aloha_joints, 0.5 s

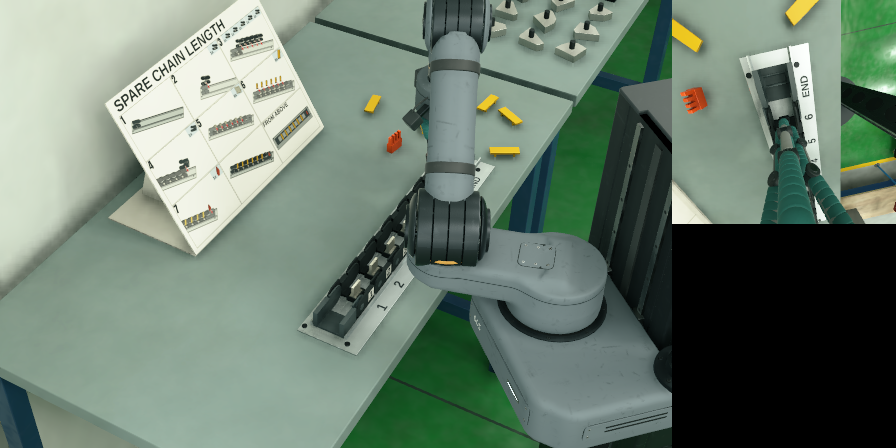R joints 30 80 39 93 -15 57 -21, 57 -457 49, 0 1 -100, -97 26 0, 6. Torso joints 716. Base. Camera 639 940 1272, -20 -72 -67, -96 27 0
[0.525, 1.400, 0.681, 1.620, -0.259, 0.989, -0.361, 0.04, 0.716, 0.000, 0.000, 0.000]

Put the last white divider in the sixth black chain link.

[0.519, 1.409, 0.682, 1.627, -0.249, 0.975, -0.361, 0.00, 0.716, 0.000, 0.000, 0.000]
